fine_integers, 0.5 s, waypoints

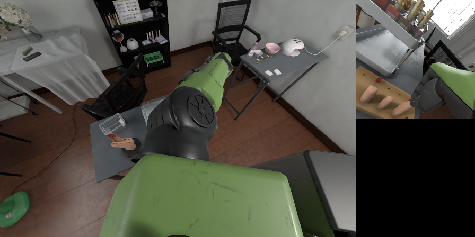R 32 -674 858, 12 -7 -99, 90 43 8, 0, tips 15 41 124, 16 53 125, 7 45 63, -10 43 56. Base. Head -82 60. Camera 59 -65 1487, 7 -49 -87, -99 -14 0
3167,-67415,85815,16005,25377,124,0,1467,4144,12360,1647,5298,12497,659,4508,6318,-985,4299,5594,0,0,0,-14272,10557

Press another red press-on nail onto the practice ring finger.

2869,-67438,85346,16072,25262,-289,0,1802,6174,11506,2070,3189,11503,657,4518,6322,-980,4169,5667,4,-1,-9,-14245,10554
